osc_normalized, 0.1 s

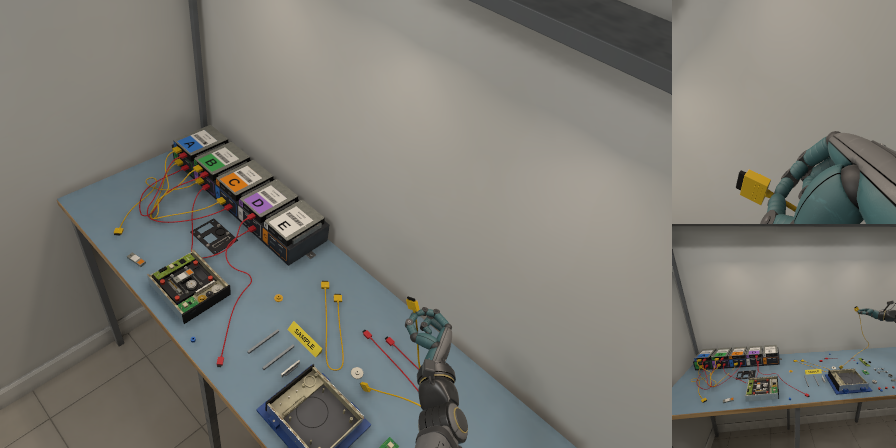R 547 257 393, 15 99 -5, 99 -15 1, 0, tips 16 31 91, 16 43 92, 6 37 55. Base. Camera -19 16 1203, 54 44 -72, 70 -70 10

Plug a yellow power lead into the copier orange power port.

[0.004, -0.002, 0.019, -0.004, -0.001, -0.033, 0.99, 0.000, 0.000, 0.000, 0.000, -0.006, -0.006, 0.000, 0.000, 0.000, 0.000, 0.000, 0.000]
